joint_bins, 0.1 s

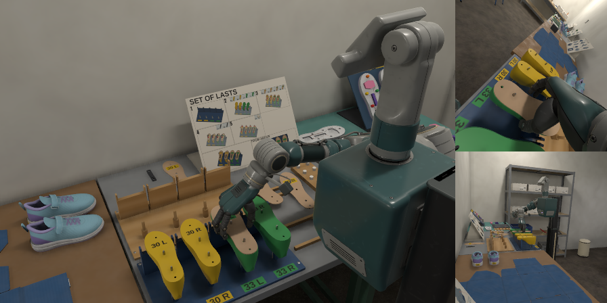R joints 55 26 -71 121 59 -70 3, 370 116 117, 5 0 -100, 13 99 0, 63, tips 15 8 125, 24 85 126, 6 86 125, -10 41 58, -22 41 53. Torso joints 714. Base. Camera -307 582 880, 71 -46 -53, -56 -83 -3

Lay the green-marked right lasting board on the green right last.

132 128 131 129 133 125 129 179 128 125 128 128 131 128 128 131 128 128 127 131 128 129 130 128 128 128 128
